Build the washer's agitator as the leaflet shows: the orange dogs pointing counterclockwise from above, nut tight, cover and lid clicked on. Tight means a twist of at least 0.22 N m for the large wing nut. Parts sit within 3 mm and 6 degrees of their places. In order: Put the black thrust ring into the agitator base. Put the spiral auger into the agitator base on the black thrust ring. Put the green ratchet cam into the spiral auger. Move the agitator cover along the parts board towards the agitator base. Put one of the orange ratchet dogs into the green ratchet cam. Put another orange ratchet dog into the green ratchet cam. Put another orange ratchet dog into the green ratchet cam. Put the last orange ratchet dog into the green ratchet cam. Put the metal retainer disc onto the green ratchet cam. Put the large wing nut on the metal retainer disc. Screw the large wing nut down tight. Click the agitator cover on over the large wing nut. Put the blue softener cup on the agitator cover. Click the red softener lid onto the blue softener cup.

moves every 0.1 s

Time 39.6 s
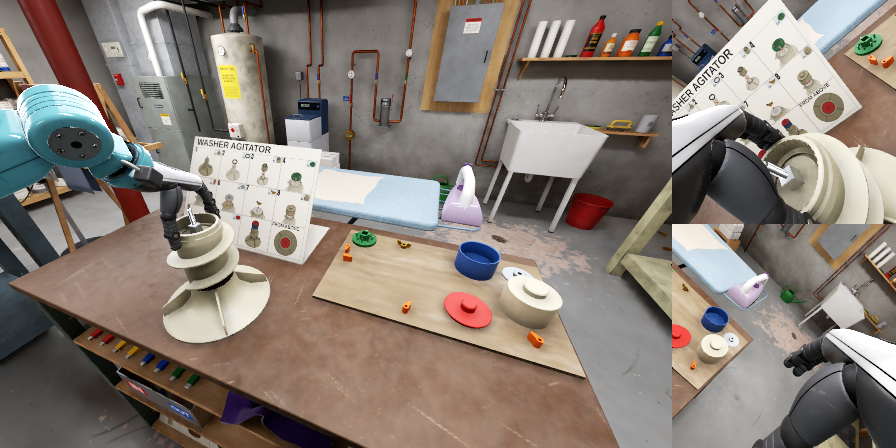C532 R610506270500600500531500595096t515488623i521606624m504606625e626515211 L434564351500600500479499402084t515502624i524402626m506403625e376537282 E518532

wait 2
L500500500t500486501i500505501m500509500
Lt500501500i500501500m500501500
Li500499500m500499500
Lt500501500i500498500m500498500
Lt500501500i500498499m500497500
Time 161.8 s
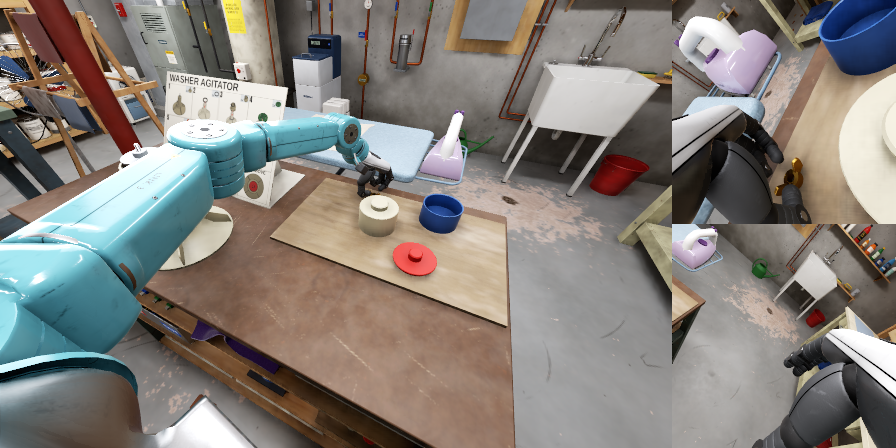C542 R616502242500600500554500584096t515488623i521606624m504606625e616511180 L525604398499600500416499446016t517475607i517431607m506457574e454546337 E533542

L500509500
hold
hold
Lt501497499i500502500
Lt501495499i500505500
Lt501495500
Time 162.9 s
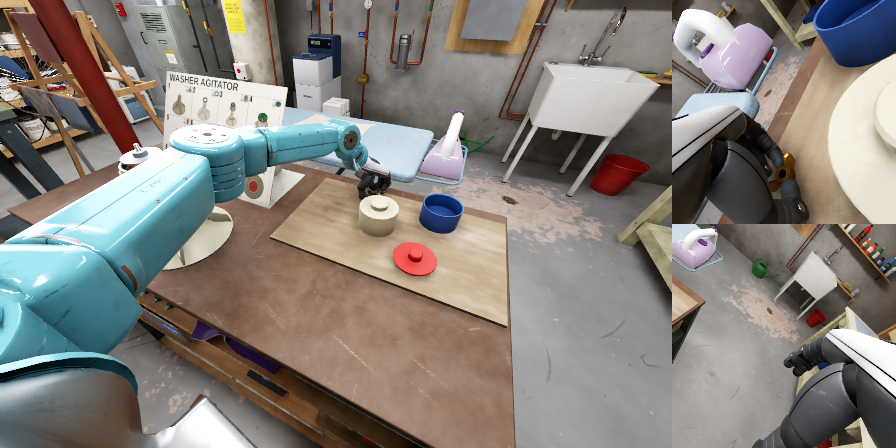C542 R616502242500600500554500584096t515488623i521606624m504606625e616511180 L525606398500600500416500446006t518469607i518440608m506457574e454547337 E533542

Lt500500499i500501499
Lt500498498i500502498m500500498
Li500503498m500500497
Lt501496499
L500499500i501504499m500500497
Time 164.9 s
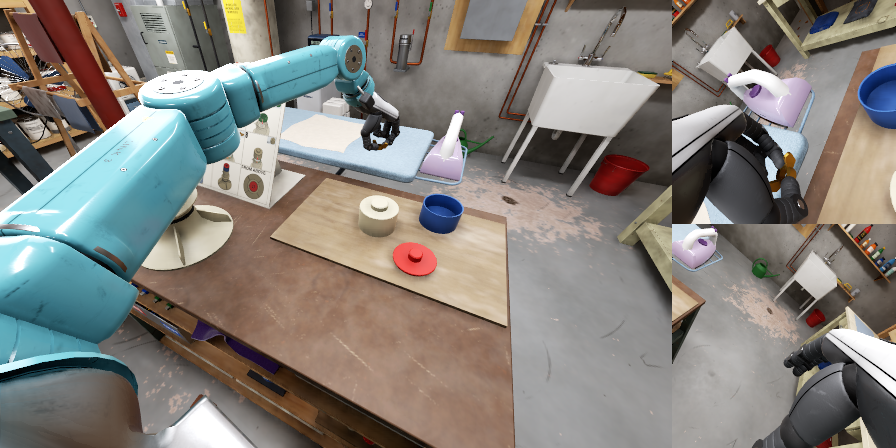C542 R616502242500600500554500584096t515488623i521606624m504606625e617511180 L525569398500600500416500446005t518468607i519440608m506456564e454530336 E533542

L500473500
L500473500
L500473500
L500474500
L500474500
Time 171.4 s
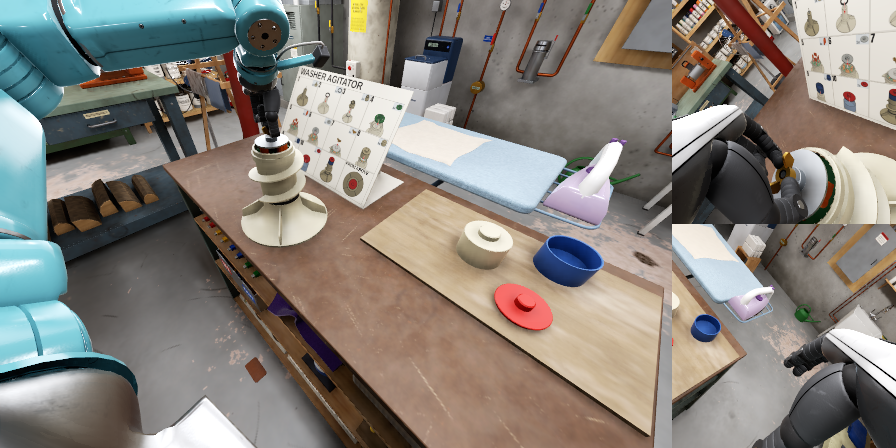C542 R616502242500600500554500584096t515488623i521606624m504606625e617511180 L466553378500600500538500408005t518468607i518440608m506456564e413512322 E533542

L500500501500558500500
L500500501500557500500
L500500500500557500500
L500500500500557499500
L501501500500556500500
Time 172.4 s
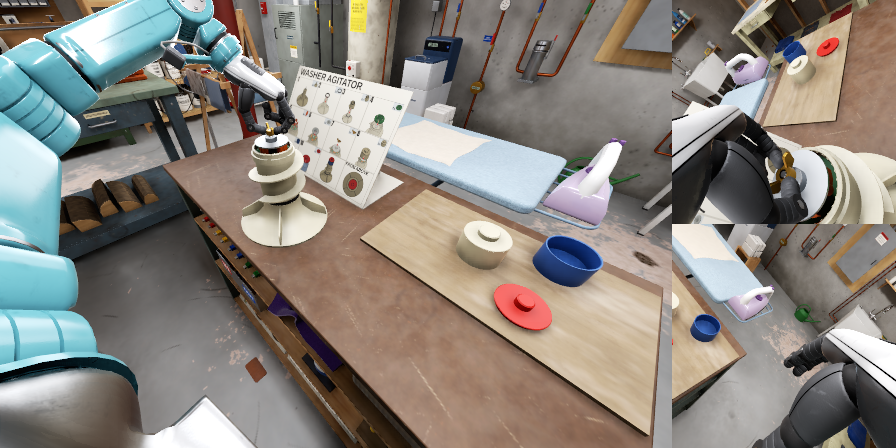C542 R616502242500600500554500584096t515488623i521606624m504606625e617511180 L467553379500600500401500511005t518468607i518440608m506456564e408525324 E533542

L501500500500557500500
L501501499500540500500
hold
hold
L500500499499501501500
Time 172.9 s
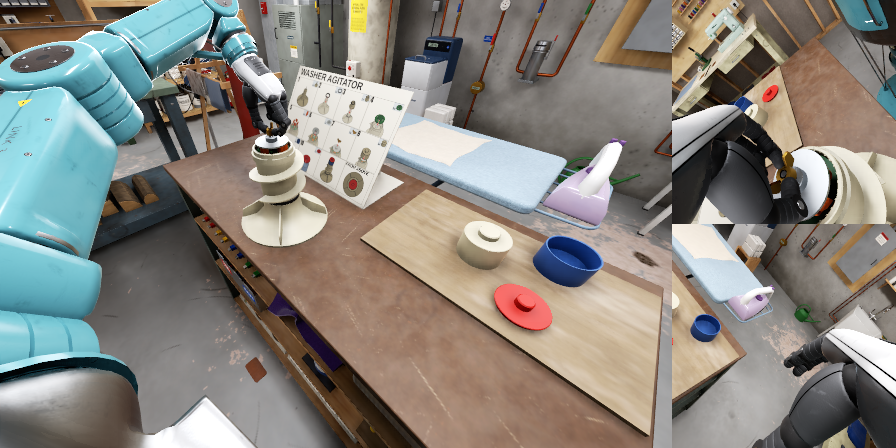C542 R616502242500600500554500584096t515488623i521606624m504606625e617511180 L467553379501600500416501554005t518468607i518441608m506456564e425523331 E533542

hold
L500500500500500501500
hold
Li501504498
Lt499499499i500502499
Lt500501500i500499500
hold
Lt500502500i500498500
Lt500503501i500498500
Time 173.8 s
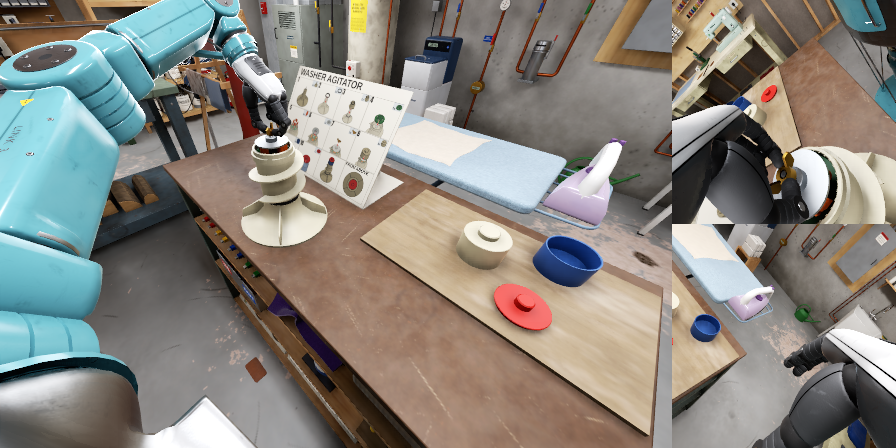C542 R616502242500600500554500584096t515488623i521606624m504606625e617511180 L467553379500600500416500554007t518469607i518439608m506456564e426523332 E533542

Lt499505500i499495500m500500501
Li499495500m500501505
Lt499501499m500500506
Lm500500506
L500500500500499500500m500500505
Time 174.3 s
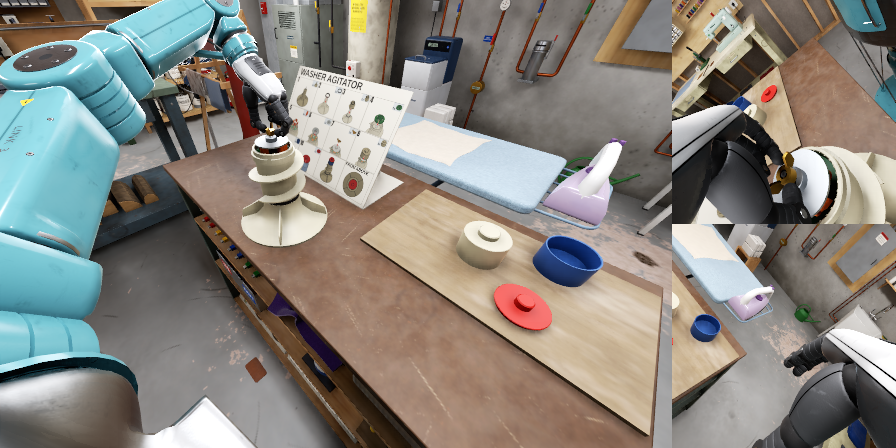C542 R616502242500600500554500584096t515488623i521606624m504606625e617511180 L467553379500600500416500554013t517473607i517434608m506456570e426523332 E533542

L499497500500481501500m500500504e477498491
L498494501500458501500
L497491500500445500500
L498490500500442500500e453505474
L499490500500442499500e463503476
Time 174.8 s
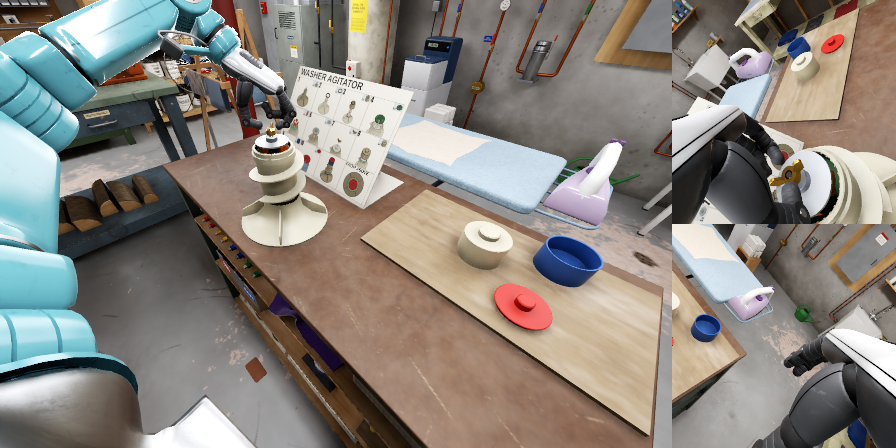C542 R616502242500600500554500584096t515488623i521606624m504606625e617511180 L466551379498600499401498486013t517473607i517433608m506456574e407524323 E533542

L500491500501442499500
L499494499501443499500
L499497499500444499500
L500499499500444499500
L500499500501443500500
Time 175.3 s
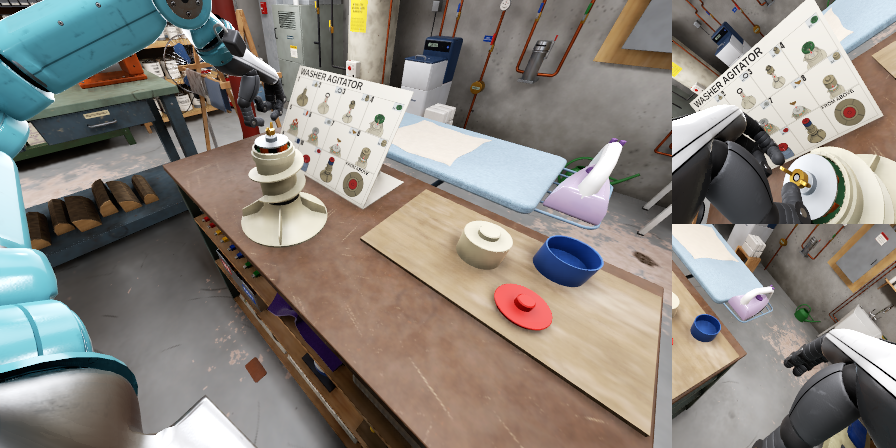C542 R616502242500600500554500584096t515488623i521606624m504606625e617511180 L466548378500600498462498407013t517473607i517433608m506456574e400523317 E533542

L500499500501442500500
L500500499500441500500
L500501499500441500500e540473514
L500500499500442500500
L500499499499442501500e549479513
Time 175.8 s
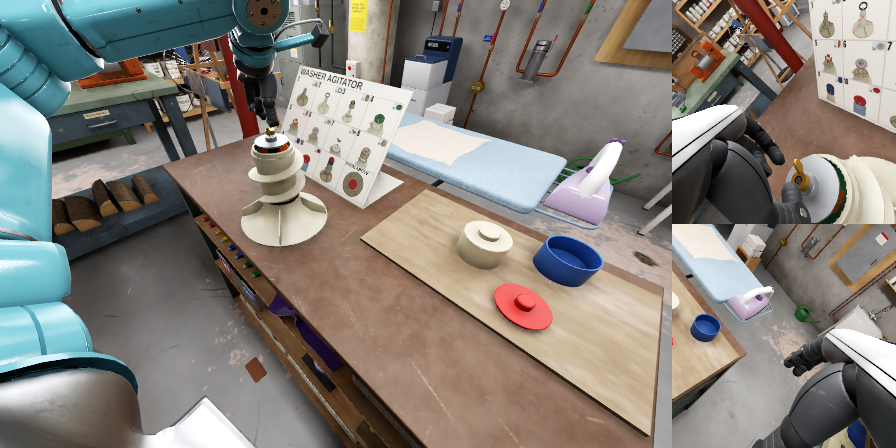C542 R616502242500600500554500584096t515488623i521606624m504606625e616511180 L465547378502600500563499422013t517473607i517433608m506456574e417512324 E533542

L501501498499442501500e552477508
L502507498500458501500e538483503
L501514499e515496502
L499514501500514500500e486504498
L498508501499541500500e464510494
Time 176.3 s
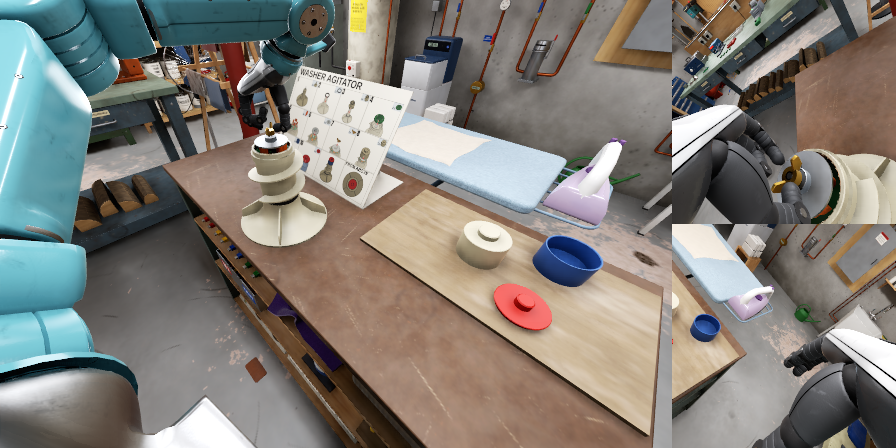C542 R616502242500600500554500584096t515488623i521606624m504606625e616511180 L465552378500600500592500461013t517473607i517433608m506456574e429506326 E533542

L499501501499555500500e452515489
L500500501500559499500
L501500501500560499500
L500500501500560500500
L499500501500559500500
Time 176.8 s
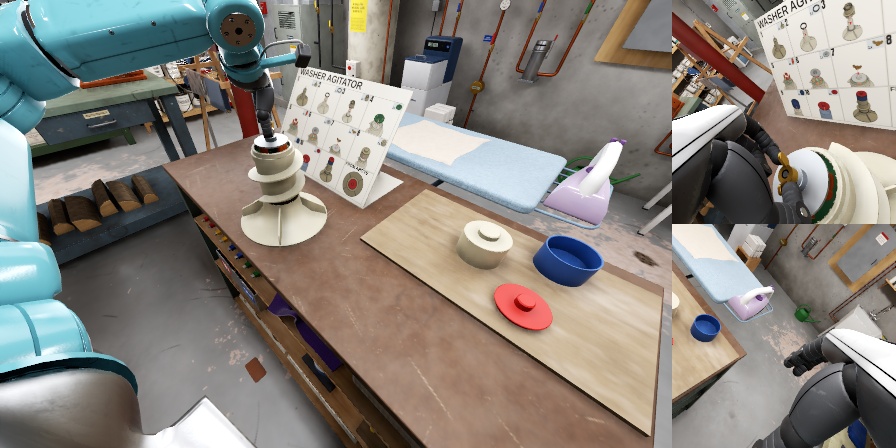C542 R616502242500600500554500584096t515488623i521606624m504606625e616511180 L466552378500600499511499401013t518473607i517433608m506456574e405518319 E533542

L500500501500559499500
L500500501500558499500
L500500501500556499500
L501500501499554499500
L501500501499554499500
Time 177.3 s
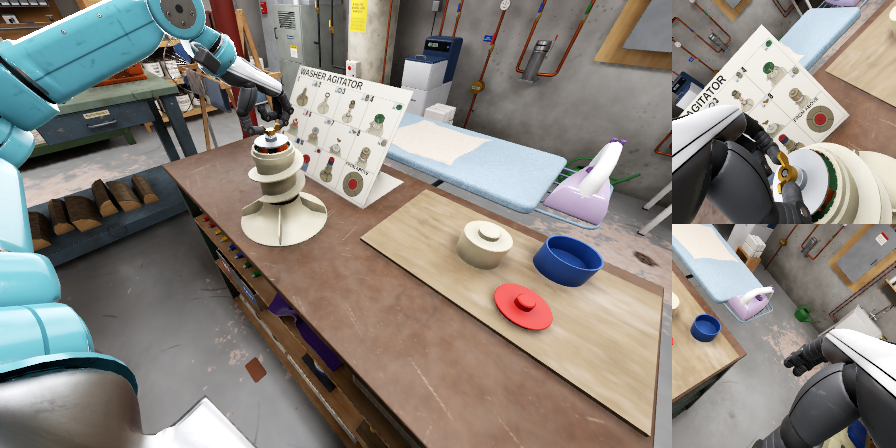C542 R616502242500600500554500584096t515488623i521606624m504606625e617511180 L466552379499600499419499441013t518473607i517433608m506456574e399527318 E533542

L501500501500555500500i500501499e526489518
L501500500500558500500
L502500500500559500500t499500499
L502500499500560500500
L502499499500542500500e550493518
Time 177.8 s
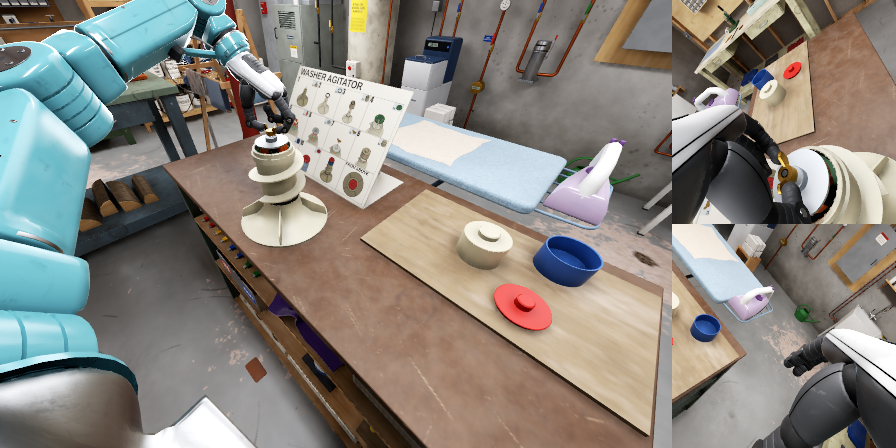C542 R616502242500600500554500584096t515488623i521606624m504606625e617511180 L466553379499600500409499541013t517473606i517433608m506456574e421522330 E533542

L501496499500497500500i500502499
L498493500501458501500i500501500e454500482
L496492500500442501500t500499500e443504473
L499493501500440500500i500499501e452506473
L500493501501441499500t500500501e462507476
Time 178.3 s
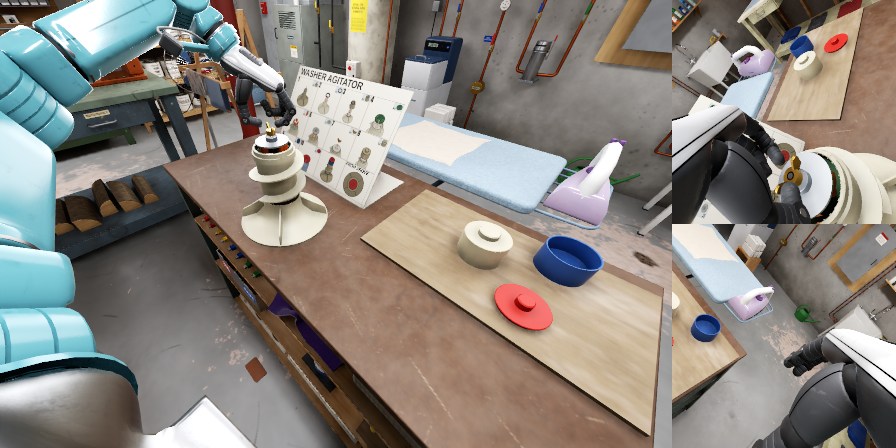C542 R616502242500600500554500584096t515488623i521606624m504606625e617511180 L466550379498600499400498494013t517473606i517434607m506456574e407523322 E533542

L499493500501442499500
L499495499501443499500
L499499499501443499500
L500499499501442499500
L500499499500441500500
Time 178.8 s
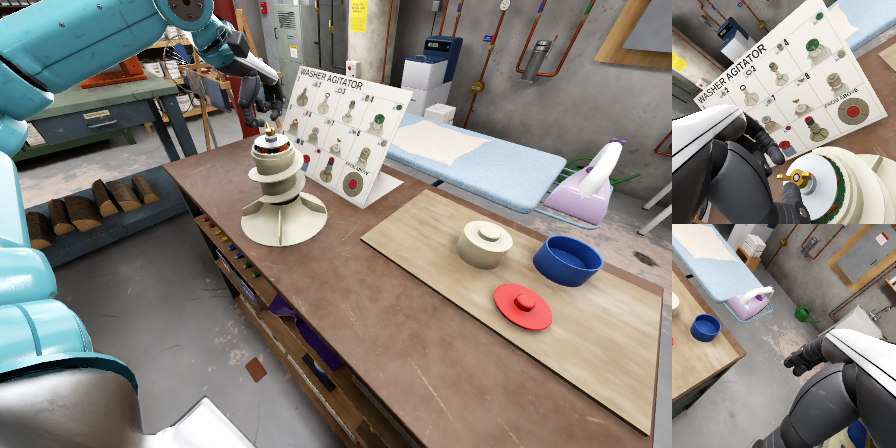C542 R616502242500600500554500584096t515488623i521606624m504606625e617511180 L465548378500600499466499406013t517473607i517433608m506456574e400523317 E533542

L500499500500440500500
L500500500500440500500
L500501499500440500500e543472514
L500501498500440501500
L501500498500440501500e552478512
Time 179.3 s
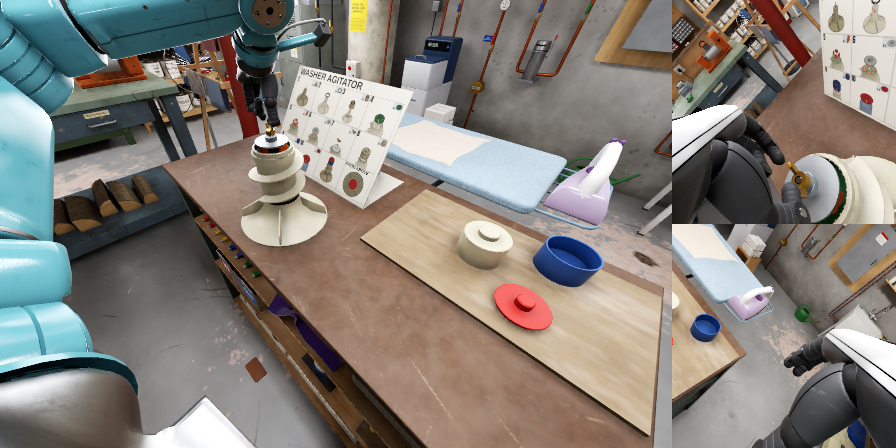C542 R616502242500600500554500584096t515488623i521606624m504606625e617511180 L465548378502600500560499420013t517473607i517433608m506456574e419510324 E533542

L501500499499446501500e550479507
L501499499500467501500
L501499499500488500500
L500500500500498500500
hold
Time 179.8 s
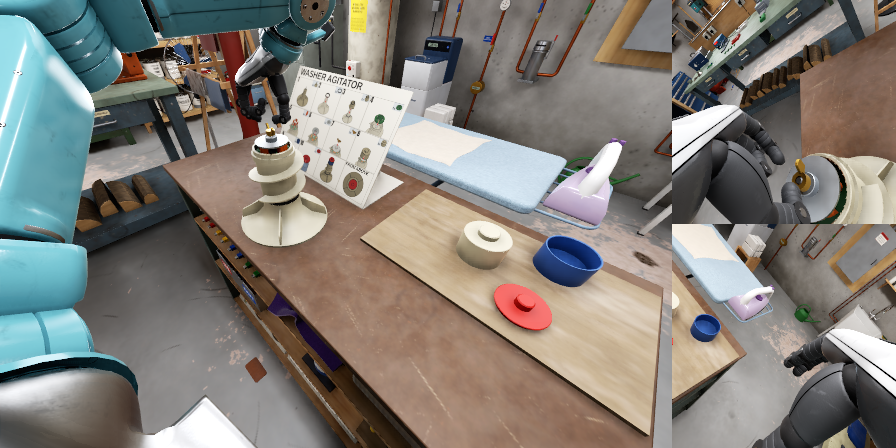C542 R616502242500600500554500584096t515488623i521606624m504606625e617511180 L466548378501600500595499470013t517473607i517433608m506456574e432505326 E533542

L500503500
L500511500
L500517501500506501500
L500512502500527501500e478503495
L500504501500548500500e459504488
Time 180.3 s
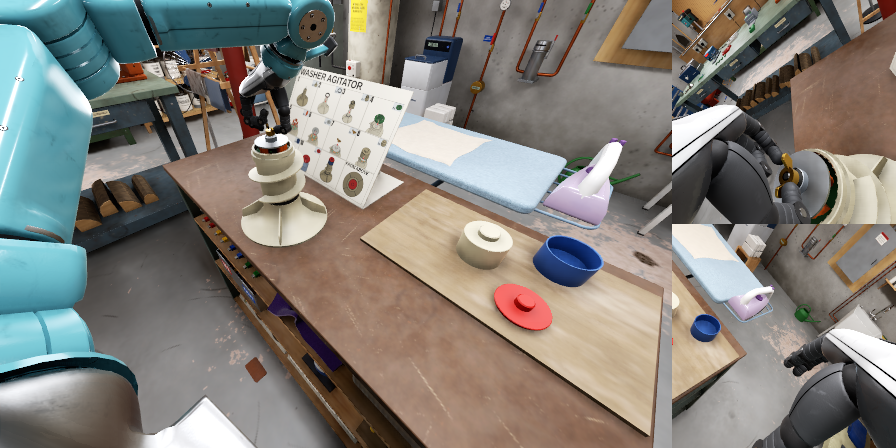C542 R616502242500600500554500584096t515488623i521606624m504606625e616511180 L466553378499600500589501455013t517473607i517433608m506456574e428507326 E533542

L499500500499558499500e449517488
L499500500499560500500e448533490
L499500501500560500500
L499500501500559499500
L500499501500559499500
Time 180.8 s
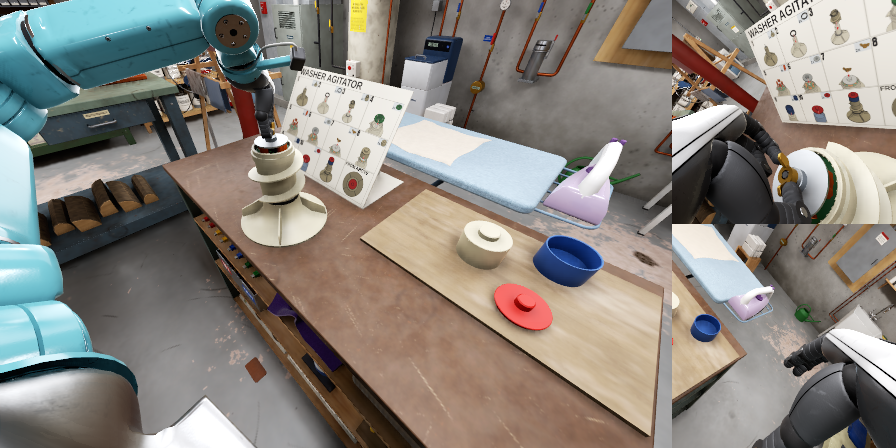C542 R616502242500600500554500584096t515488623i521606624m504606625e616511180 L466553378499600499502499400013t518473607i517433608m506456574e404521319 E533542

L500500501500559499500t499500499
L500500501500558499500i500501499
L500499501500556499500
L500499501500555499500e508497506
L501499501500554499500
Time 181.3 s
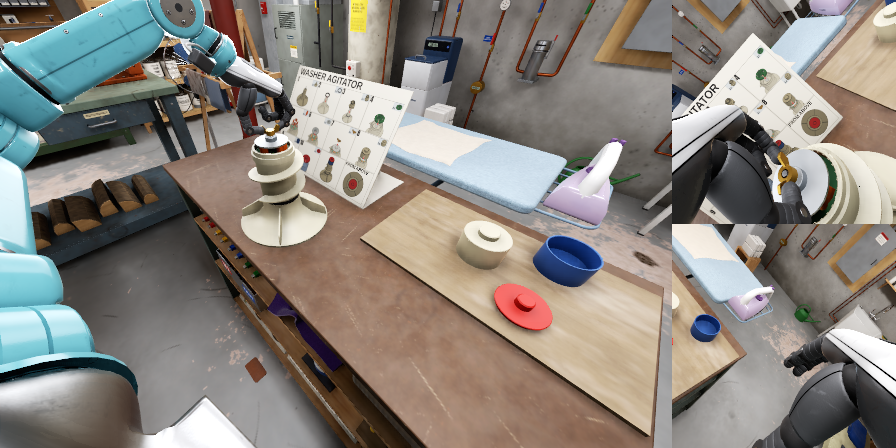C542 R616502242500600500554500584096t515488623i521606624m504606625e617511180 L466553379499600500415499448013t517473606i517433608m506456574e400527318 E533542

L501499501500555499500
L501500501500558500500t499500500i500501500
L502500500500559500500
L502500499500558500500e567489526
L501498499500528500500
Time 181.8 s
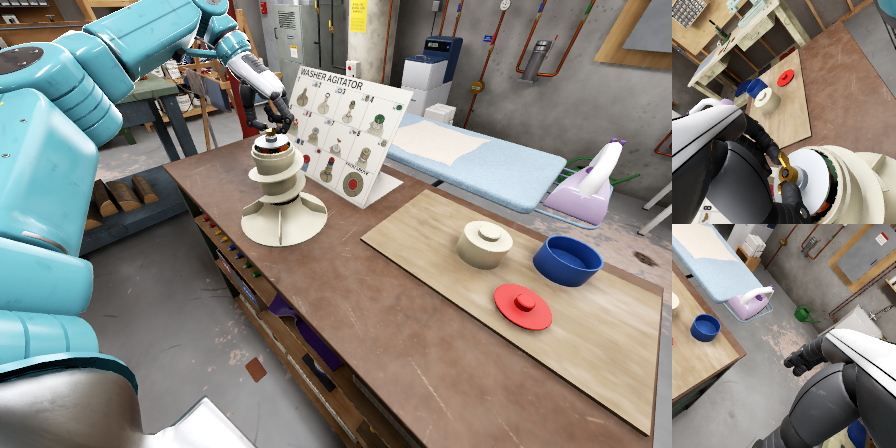C542 R616502242500600500554500584096t515488623i521606624m504606625e617511180 L466553379501600500412500547013t517473606i517433608m506456574e423522330 E533542

L500495500500482501500t499500501
L497493500500451501500
L497492500500441500500t500499500
L500493500500440500500t501500500e455507474
L500493500500441499500e466505477
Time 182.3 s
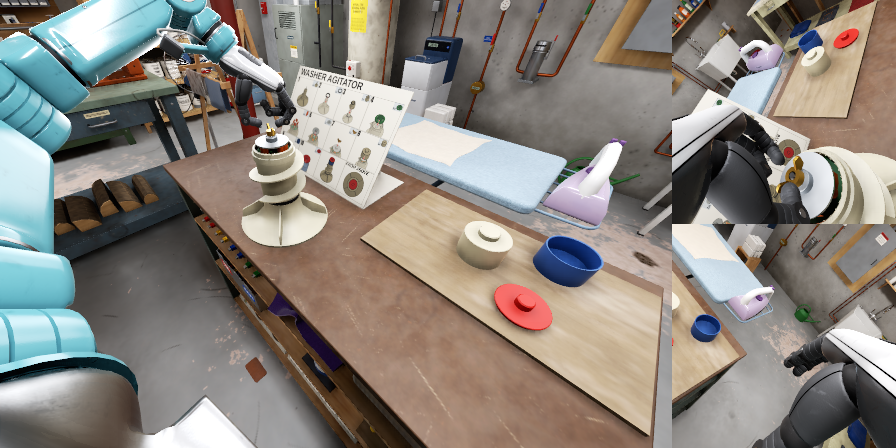C542 R616502242500600500554500584096t515488623i521606624m504606625e617511180 L466550379499600500403499477013t517473607i517434608m506456574e405524322 E533542

L499494500501443499500e477504483
L499497500501443499500e488500490
L500499500500443499500
L500499499500442499500
L500500499500440500500
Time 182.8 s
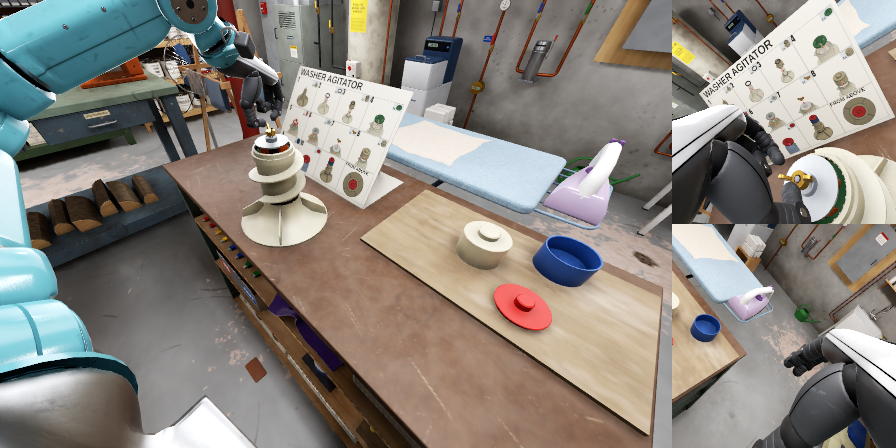C542 R616502242500600500554500584096t515488623i521606624m504606625e617511180 L466548379500600499471499404013t517473607i517434608m506456574e400523318 E533542

L500500499500440500500
L500500499500440500500
L500500499500440501500e546473515
L500500499500440501500
L501500498499440501500e554478511
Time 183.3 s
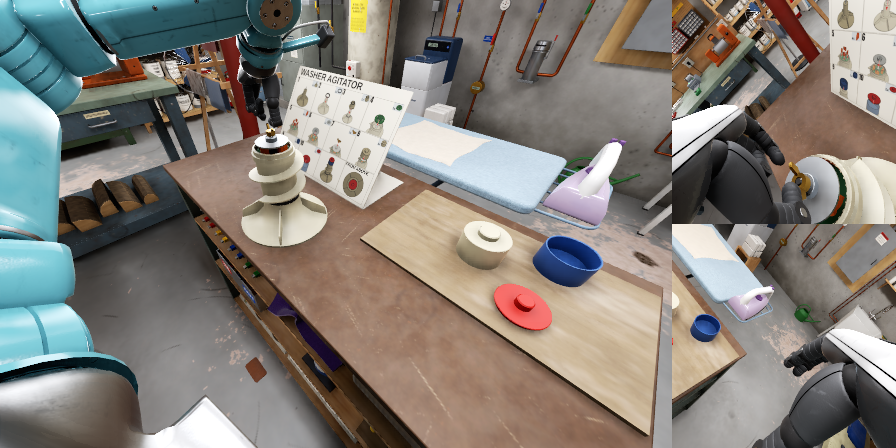C542 R616502242500600500554500584096t515488623i521606624m504606625e617511180 L465548378501600501572500431013t517473607i517434608m506456574e420510325 E533542

L502505498499451501500e545480504
L501512499500474501500e524491502
L500515500500503500500e497502500
L498510501500533500500e471505494
L499503501500552500500e454510489
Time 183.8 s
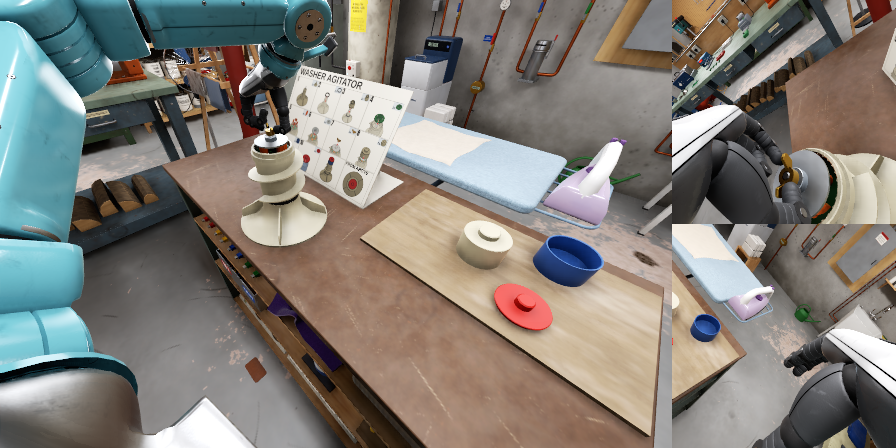C542 R616502242500600500554500584096t515488623i521606624m504606625e616511180 L465553378500600500586500450013t517473607i517434608m506456574e426506325 E533542

L500500500500559500500
L500500500500560500500e449536490
L500500501500560500500
L499500502500560499500
L500500501500560499500t498499499
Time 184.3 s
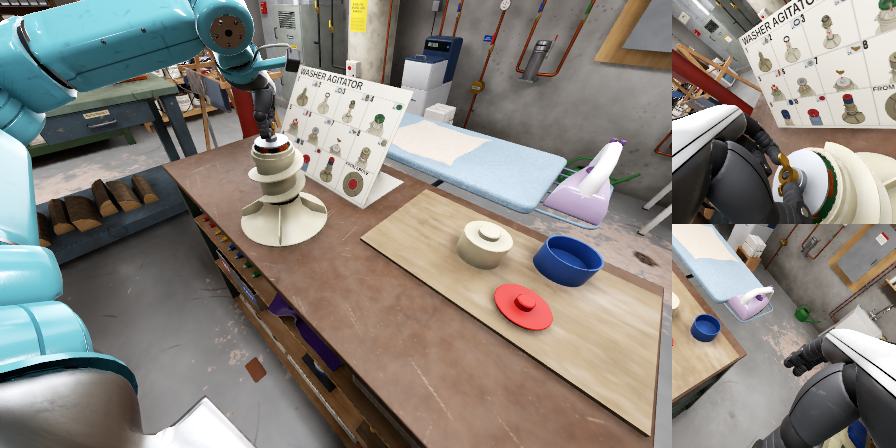C542 R616502242500600500554500584096t515488623i521606624m504606625e617511180 L466553379499600500496500400013t518473607i517434608m506456574e403522319 E533542

L500500501500559499500i500499500
L500500501500557500500i500499500
L500499501500555499500i500500499
L500499501500554499500t499500500i500501500e511494508
L501500501499555499500
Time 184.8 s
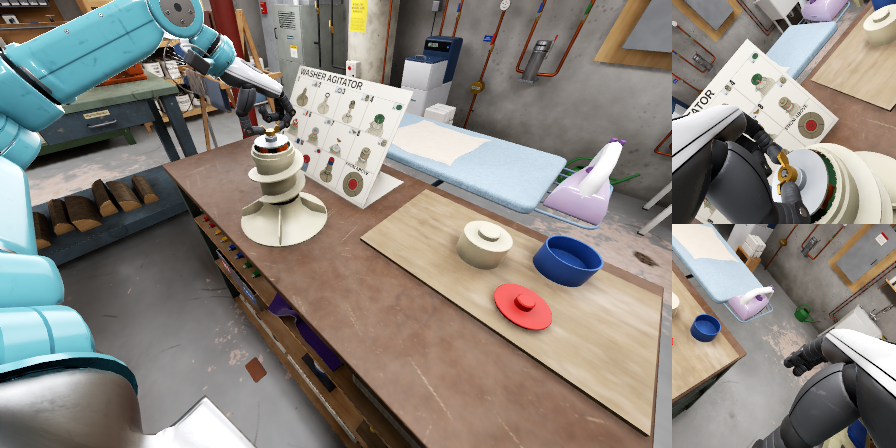C542 R616502242500600500554500584096t515488623i521606624m504606625e617511180 L466553379499600500412499453013t517472606i517433607m506456574e400527318 E533542

L501499501499557500500
L502500501499558500500
L502500500500558499500
L502500499500555499500
L502500499500537500500
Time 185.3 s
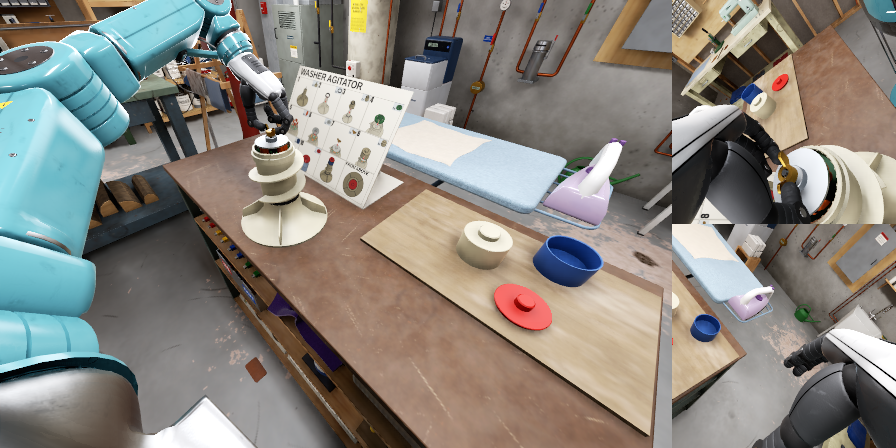C542 R616502242500600500554500584096t515488623i521606624m504606625e617511180 L466553379500600501410500543013t517473606i517433608m506456574e425523331 E533542

L502500499499515501500
hold
hold
L500497500500476501500e467497488
L499494500500451502500
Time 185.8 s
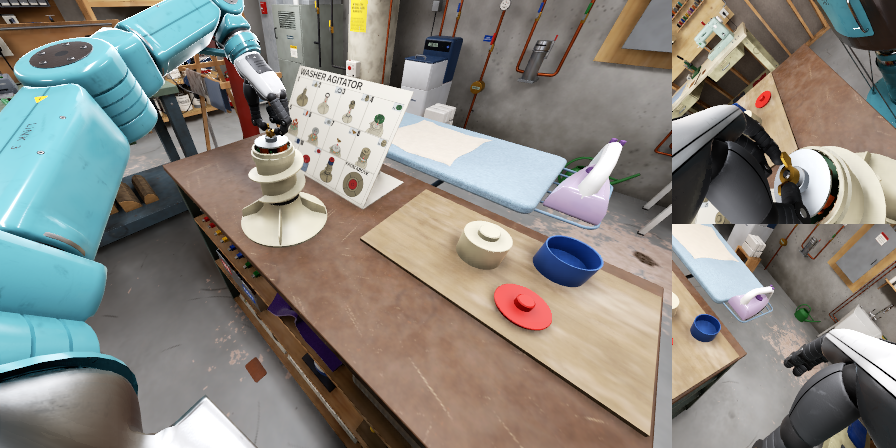C542 R616502242500600500554500584096t515488623i521606624m504606625e616511180 L467552379499600500415499552013t517473606i517433608m506456574e426522331 E533542

L497492499500441500500t500500501
L498492500501440499500t501500500
L500493500500441499500e459507475
L500493500500442499500e471503479
L499495500501443499500
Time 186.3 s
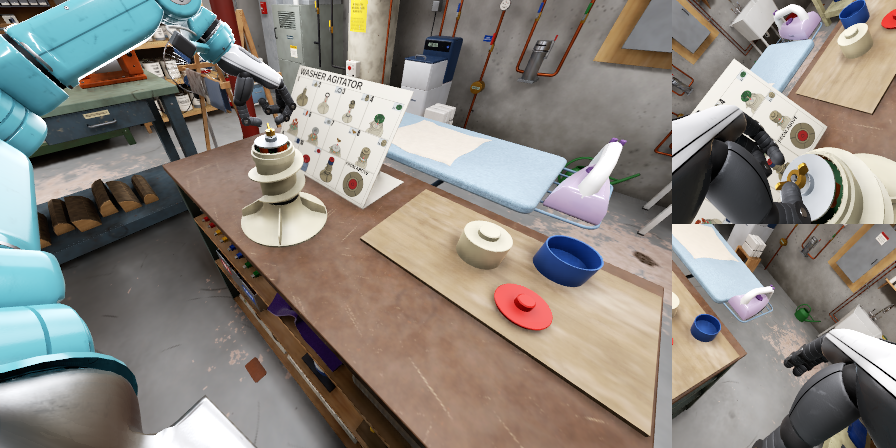C542 R616502242500600500554500584096t515488623i521606624m504606625e617511180 L466549379498600499409498459013t517473606i517433608m506456574e401524319 E533542

L499497500501443499500
L500499499501442499500
L500500499500441499500
L500499499500440500500
L499500499500440500500
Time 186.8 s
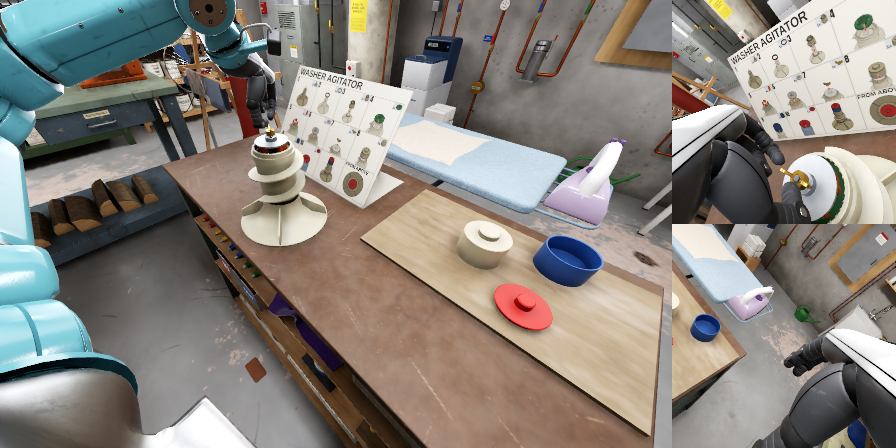C542 R616502242500600500554500584096t515488623i521606624m504606625e617511180 L466548378501600499502499400013t517473606i517433608m506456574e404519319 E533542

L500500499500440500500
L500501499500440501500e548474515
L501501499499440501500
L501501498499441501500e553478509
L502508498500459501500e537483503
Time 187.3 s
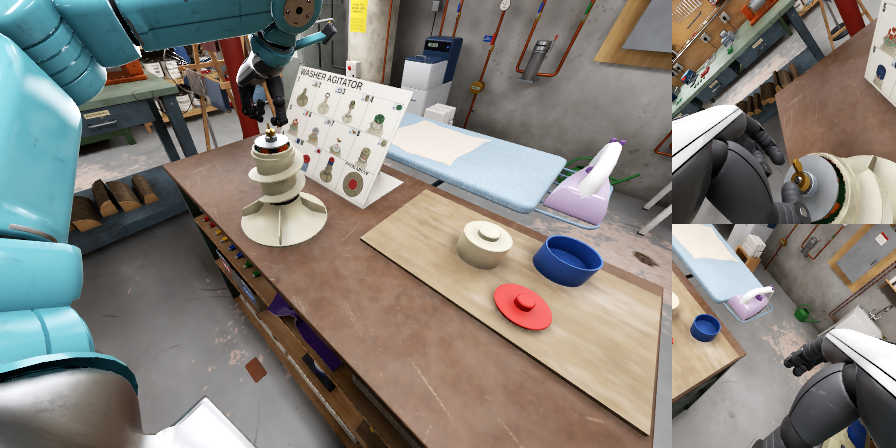C542 R616502242500600500554500584096t515488623i521606624m504606625e617511180 L466549378501600499590499456013t517473606i517433608m506456574e428508326 E533542

L501514500501484501500e514495501
L499514500500516500500e485504498
L498507501499543500500e462510493
L499500501499557499500
L500500501500560500500
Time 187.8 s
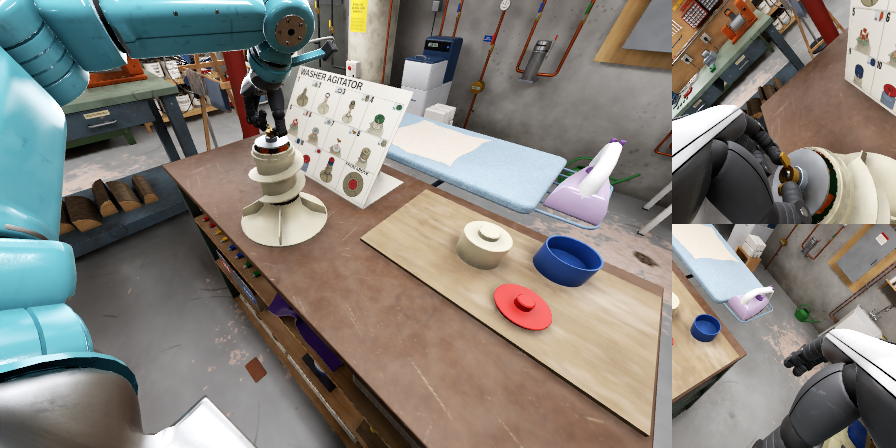C542 R616502242500600500554500584096t515488623i521606624m504606625e617511180 L466553378501600500576499435013t518473606i517433608m506456574e419510324 E533542

L500500501500560500500
L500500501500560499500t499500500
L500500501500560499500
L500500501500559499500t498500500
L500500501500558499500
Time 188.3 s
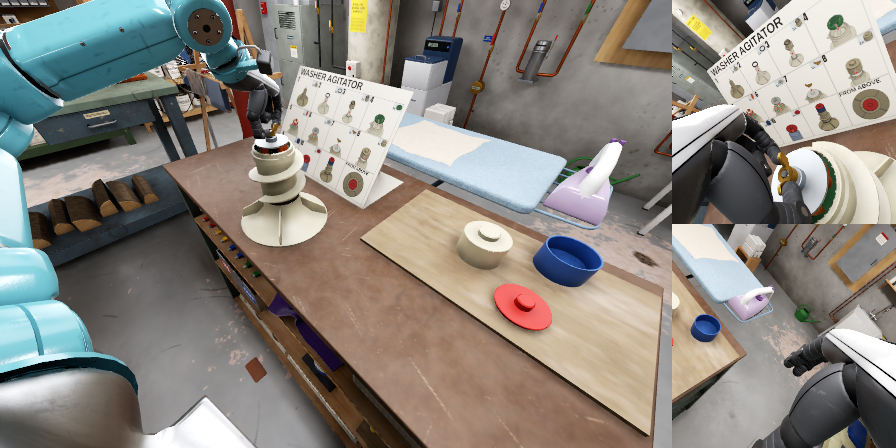C542 R616502242500600500554500584096t515488623i521606624m504606625e617511180 L466553379499600499466499406013t518473606i517433608m506456574e399525317 E533542

L500500501500556499500
L501500501500555499500
L501499501500554499500
L501499501500555500500e527489518
L501500500500558500500
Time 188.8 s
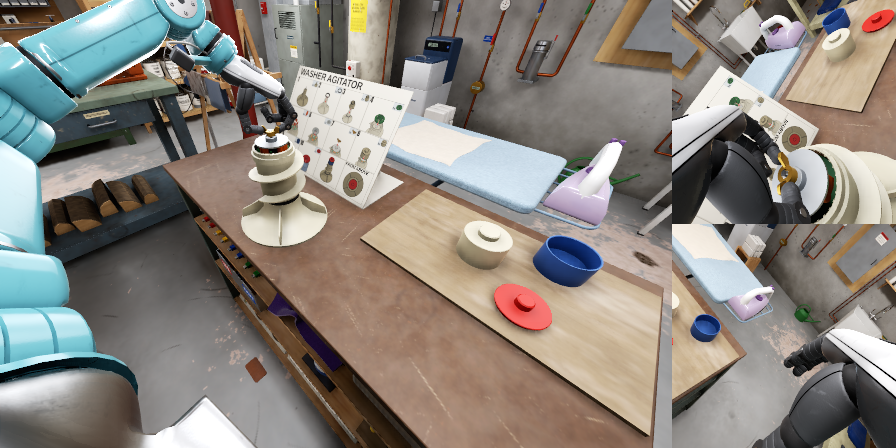C542 R616502242500600500554500584096t515488623i521606624m504606625e617511180 L466553379499600499402499479013t517473606i517433608m506456574e404525321 E533542

L502500500500559500500
L502500500500560500500i500501499
L502498499500538500500e546492517
L501496499499492500500
L498493500500456501500
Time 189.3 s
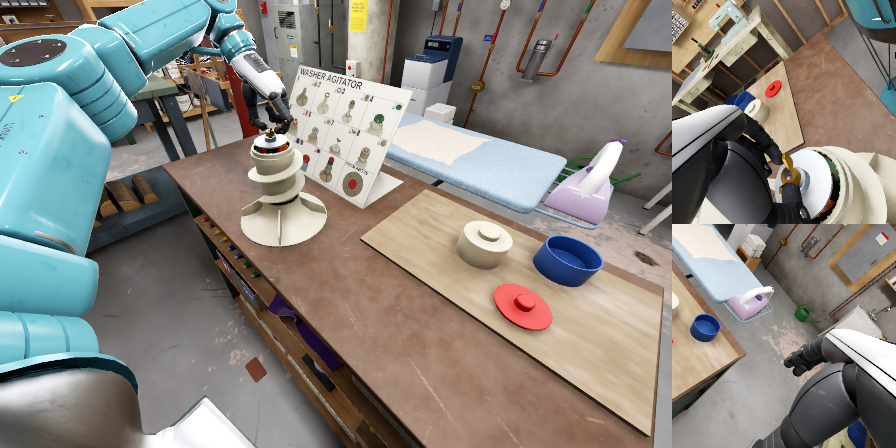C542 R616502242500600500554500584096t515488623i521606624m504606625e616511180 L467552379499600500410499543013t517473607i517434607m506456574e421521330 E533542

L497492500500442501500e444503472
L499493500500440500500t501500500
L500493500500441499500
L499494500501442499500i500500501
L498496500501443499500
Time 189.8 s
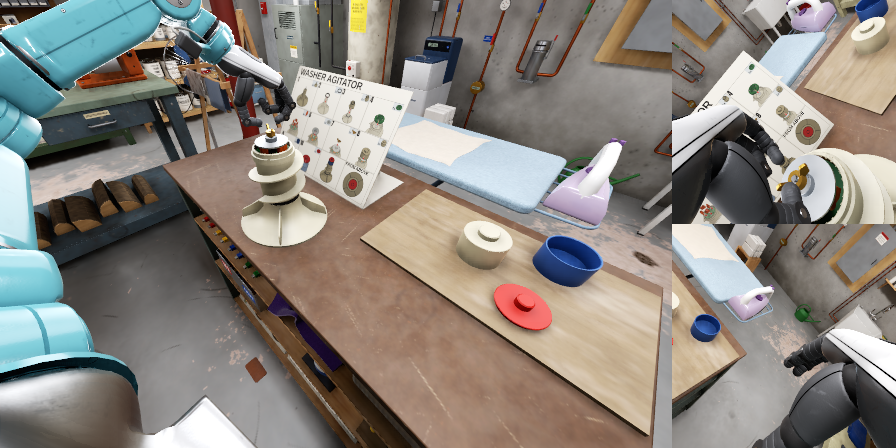C542 R616502242500600500554500584096t515488623i521606624m504606625e617511180 L466549379499600499418498442013t517473606i517434607m506456574e400524318 E533542

L499498500501443499500
L500500499500442500500
L500500499500441500500
L500500499501440500500
L500500499500440500500e536473514
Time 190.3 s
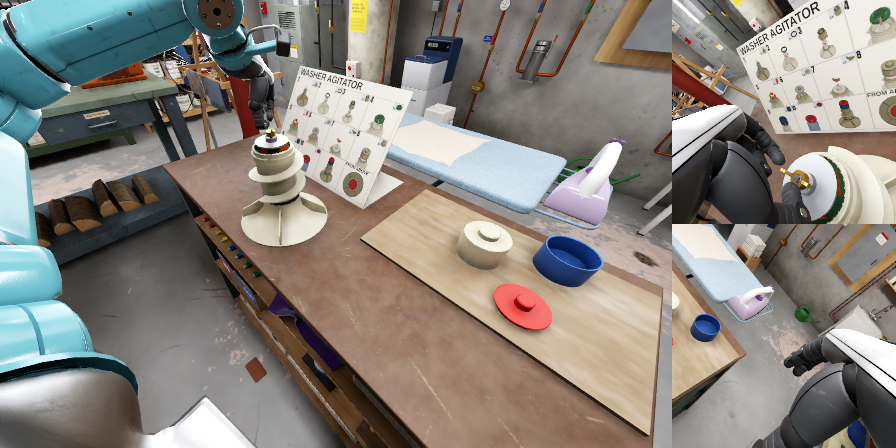C542 R616502242500600500554500584096t515488623i521606624m504606625e617511180 L465548378500600499500499400013t517473606i517434608m506456574e405519320 E533542

L501500499500440500500e544469513
L500500499500440501500
L500500499499440501500e553480513
L501500499499447501500e549481507
L501499499500469501500
